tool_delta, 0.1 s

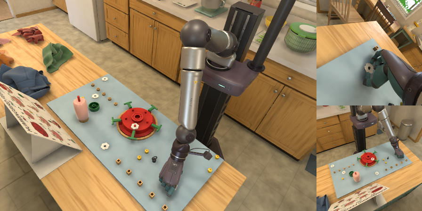R 128 835 378, 0 100 0, -39 0 -92, 17, tips 17 24 106, 17 69 107, 6 43 70, -10 40 62, -21 40 56. Base. Camera 843, 6 71 71, 100 -9 0

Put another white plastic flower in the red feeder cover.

R499498485500500500485t500508498i501492498m500500497r500500497l501501498
